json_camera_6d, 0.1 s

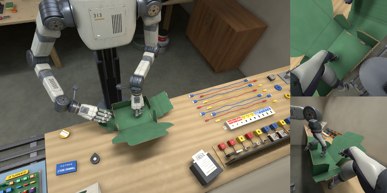R -245 97 1010, 47 30 83, 84 13 -53, 96, tips 14 -12 123, 21 104 125, 4 107 126, -12 107 122, -29 105 102. L -73 62 1137, -11 23 97, -9 -97 22, 94, tips 16 8 123, 21 -100 126, 4 -102 125, -13 -102 122, -28 -100 104. Base. Camera 1002, 7 -58 -81
{"right": {"position": [-0.245, 0.097, 1.010], "rotation": [0.270, -0.944, 0.190, 0.838, 0.133, -0.529], "gripper": 0.096, "thumb": [0.014, -0.012, 0.123], "index": [0.021, 0.104, 0.125], "middle": [0.004, 0.107, 0.126], "ring": [-0.012, 0.107, 0.122], "little": [-0.029, 0.105, 0.102]}, "left": {"position": [-0.073, 0.062, 1.137], "rotation": [-0.990, 0.068, -0.124, -0.094, -0.971, 0.220], "gripper": 0.094, "thumb": [0.016, 0.008, 0.123], "index": [0.021, -0.100, 0.126], "middle": [0.004, -0.102, 0.125], "ring": [-0.013, -0.102, 0.122], "little": [-0.028, -0.100, 0.104]}, "base": [0.000, 0.000, 0.000]}

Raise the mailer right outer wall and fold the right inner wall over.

{"right": {"position": [-0.236, 0.109, 1.003], "rotation": [0.389, -0.920, 0.054, 0.803, 0.310, -0.510], "gripper": 0.096, "thumb": [0.015, -0.011, 0.124], "index": [0.022, 0.106, 0.124], "middle": [0.004, 0.106, 0.125], "ring": [-0.013, 0.107, 0.122], "little": [-0.029, 0.104, 0.103]}, "left": {"position": [-0.071, 0.065, 1.145], "rotation": [-0.991, 0.064, -0.121, -0.087, -0.977, 0.194], "gripper": 0.095, "thumb": [0.015, 0.004, 0.124], "index": [0.021, -0.102, 0.125], "middle": [0.004, -0.111, 0.124], "ring": [-0.013, -0.102, 0.122], "little": [-0.028, -0.102, 0.104]}, "base": [0.000, 0.000, 0.000]}
